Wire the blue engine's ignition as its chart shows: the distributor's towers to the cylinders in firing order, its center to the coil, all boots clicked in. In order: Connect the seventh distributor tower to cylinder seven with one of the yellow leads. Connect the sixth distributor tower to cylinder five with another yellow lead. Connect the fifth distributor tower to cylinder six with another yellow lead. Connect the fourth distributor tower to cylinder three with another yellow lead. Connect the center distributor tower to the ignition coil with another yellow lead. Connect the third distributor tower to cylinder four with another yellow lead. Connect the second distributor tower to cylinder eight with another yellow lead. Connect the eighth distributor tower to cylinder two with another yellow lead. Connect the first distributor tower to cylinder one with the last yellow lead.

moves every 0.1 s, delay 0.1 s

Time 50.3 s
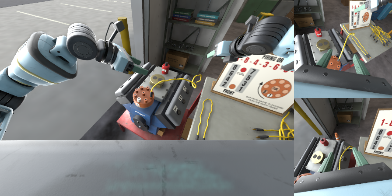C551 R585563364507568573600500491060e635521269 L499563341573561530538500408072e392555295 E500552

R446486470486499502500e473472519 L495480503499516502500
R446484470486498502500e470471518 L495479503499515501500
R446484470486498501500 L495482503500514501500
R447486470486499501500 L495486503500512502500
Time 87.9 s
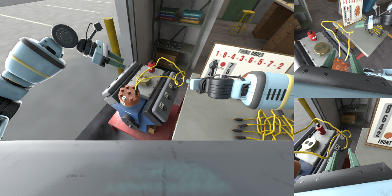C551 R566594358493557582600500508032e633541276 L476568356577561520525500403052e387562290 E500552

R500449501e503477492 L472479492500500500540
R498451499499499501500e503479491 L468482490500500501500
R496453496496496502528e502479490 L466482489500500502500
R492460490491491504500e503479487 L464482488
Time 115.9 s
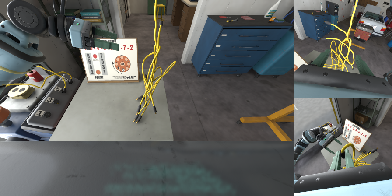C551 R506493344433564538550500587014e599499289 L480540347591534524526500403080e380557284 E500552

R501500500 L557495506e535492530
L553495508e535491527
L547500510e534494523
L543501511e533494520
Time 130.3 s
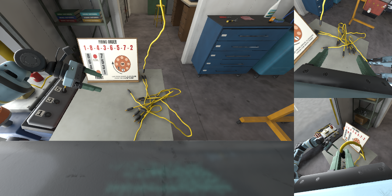C551 R506479344433564539550500587014e591494288 L449583338574564520526500403090e366562263 E500552

hold
hold
hold
hold
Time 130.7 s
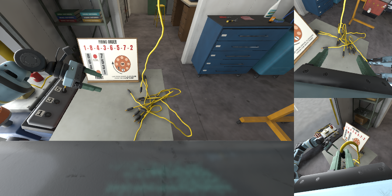C551 R506479344433564539550500587014e591494288 L449583338574564520526500403090e366562263 E500552

hold
hold
hold
hold
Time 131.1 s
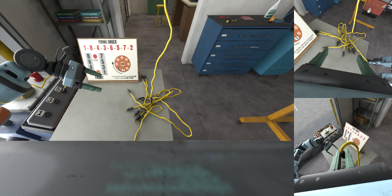C551 R506479344433564539550500587014e591494288 L449583338574564520526500403090e366562263 E500552

hold
hold
hold
hold
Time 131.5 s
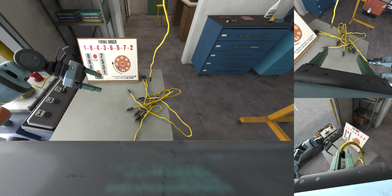C551 R506479344433564539550500587014e591494288 L449583338574564520526500403090e366562263 E500552

hold
hold
hold
hold
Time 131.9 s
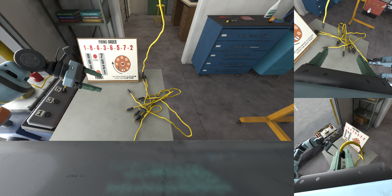C551 R506479344433564539550500587014e591494288 L449583338574564520526500403090e366562263 E500552

hold
hold
hold
hold
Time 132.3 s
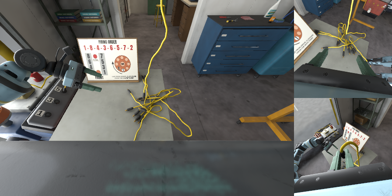C551 R506479344433564539550500587014e591494288 L449583338574564520526500403090e366562263 E500552

hold
hold
hold
hold
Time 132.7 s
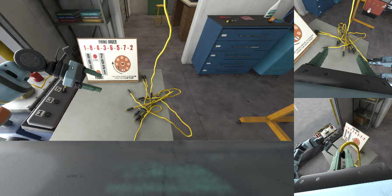C551 R506479344433564539550500587014e591494288 L449583338574564520526500403090e366562263 E500552

hold
hold
hold
hold
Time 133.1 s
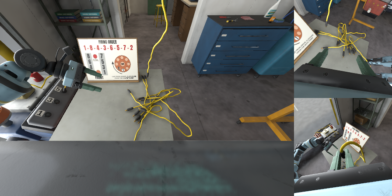C551 R506479344433564539550500587014e591494288 L449583338574564520526500403090e366562263 E500552

hold
hold
hold
hold
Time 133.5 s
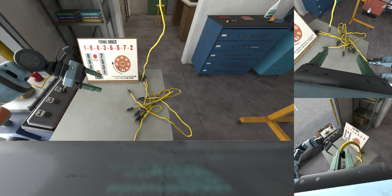C551 R506479344433564539550500587014e591494288 L449583338574564520526500403090e366562263 E500552

hold
hold
hold
hold
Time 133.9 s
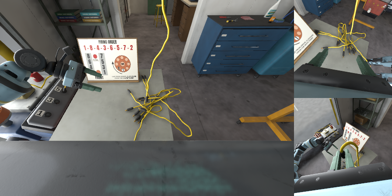C551 R506479344433564539550500587014e591494288 L449583338574564520526500403090e366562263 E500552

hold
hold
hold
hold
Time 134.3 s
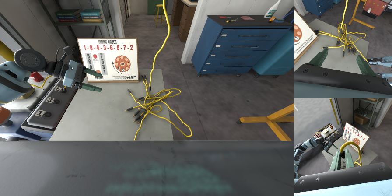C551 R506479344433564539550500587014e591494288 L449583338574564520526500403090e366562263 E500552

hold
hold
hold
hold
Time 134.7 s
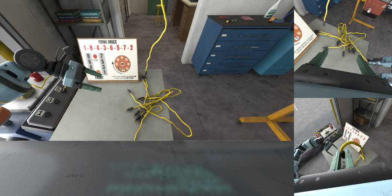C551 R506479344433564539550500587014e591494288 L449583338574564520526500403090e366562263 E500552

hold
hold
hold
hold
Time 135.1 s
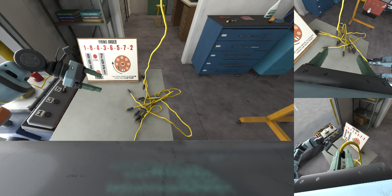C551 R506479344433564539550500587014e591494288 L449583338574564520526500403090e366562263 E500552

hold
hold
hold
hold
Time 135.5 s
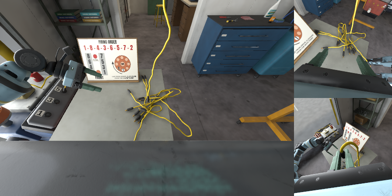C551 R506479344433564539550500587014e591494288 L449583338574564520526500403090e366562263 E500552

hold
hold
hold
hold
